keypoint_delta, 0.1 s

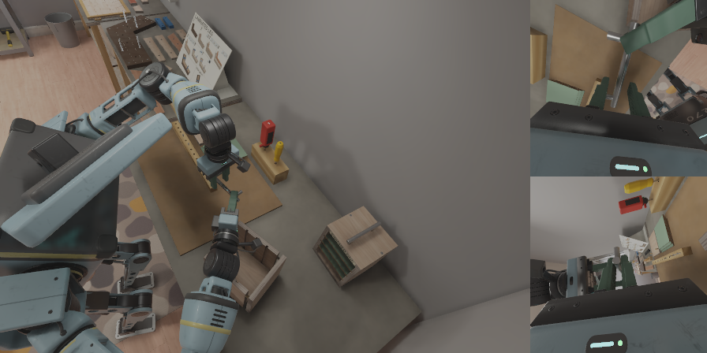R -17 688 439, 8 2 100, 0 100 -2, 11. L -65 680 488, 0 100 0, -71 0 -70, 34. Base. Camera 944, 9 79 60, 99 -11 0

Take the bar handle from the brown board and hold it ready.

R500500500500509500500488500 L500490500497499497503499503 B500500500
